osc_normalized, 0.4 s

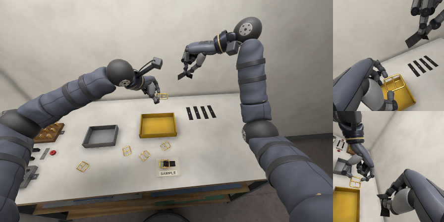R 609 -78 360, 12 31 -94, 38 86 33, 0, tips 12 34 124, 18 46 124, 6 44 68, -10 41 61, -22 40 54. L 556 31 264, -1 -43 -90, -100 -1 2, 20, tips 17 -22 107, 17 -71 108, 6 -44 67, -10 -42 59, -21 -40 54. Base. Head 0 46. Camera 131 0 621, 69 0 -72, 0 -100 0

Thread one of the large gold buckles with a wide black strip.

[-0.139, 0.498, 0.200, 0.122, -0.064, 0.384, 0.99, 0.000, 0.000, 0.000, 0.000, 0.000, 0.000, 0.000, 0.000, 0.000, 0.000, 0.000, 0.000, 0.000, 0.000, 0.000, 0.179, 0.126, 0.288, -0.011, 0.018, -0.196, 0.89, 0.000, 0.000, 0.000, 0.000, 0.000, 0.000, 0.000, 0.000, 0.000, 0.000, 0.000, 0.000, 0.000, 0.000, 0.000, 0.000, 0.000, 0.000, 0.000, 0.000]
